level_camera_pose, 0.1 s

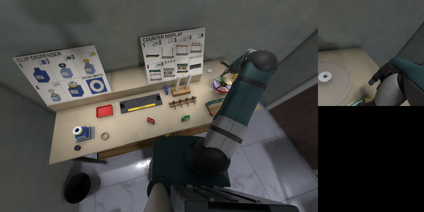R 509 725 673, -17 97 19, 75 0 66, 28, tips 15 17 124, 15 76 125, 6 44 74. Base. Head 2 62. Camera 804, 0 88 47, 100 0 0
R627681418483597519575500566028t500500500i500500500m500500500 B500500500 E500500

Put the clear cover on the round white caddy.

R619685429480596522574500567029t500499500i500501501m500500501
